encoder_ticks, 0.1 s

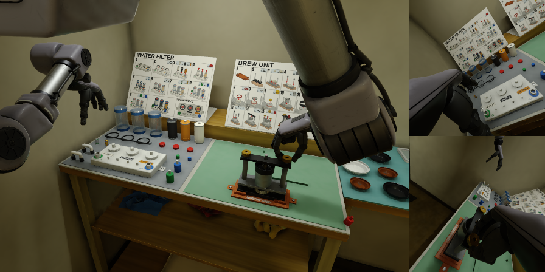R joints 7 33 84 69 -86 -82, 419 -390 158, 0 -1 -100, 20 98 -1, 21, tips 14 28 124, 22 66 125, 5 62 125, -12 43 56, -28 40 51. L joints -5 -12 117 -9 -74 -5, 438 224 236, 0 0 -100, -100 0 0, 96, tips 15 12 123, 26 -105 124, 5 -106 125, -16 -106 122, -40 -102 103. Torso joints 720. Base. Camera -264 -261 569, 87 15 -47, 18 -98 1
2126,2422,3002,2831,1064,1111,21,14,28,124,22,66,125,5,62,125,-12,43,56,-28,40,51,1987,1916,3379,1947,1204,1986,96,15,12,123,26,-105,124,5,-106,125,-16,-106,122,-40,-102,103,720,0,0,2048

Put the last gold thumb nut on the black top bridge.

2002,2451,3127,2781,1289,1425,6,14,30,124,22,64,125,5,59,124,-12,42,56,-28,40,51,1987,1916,3379,1947,1204,1986,96,15,12,123,26,-105,124,5,-106,125,-16,-106,122,-40,-102,103,720,0,0,2048
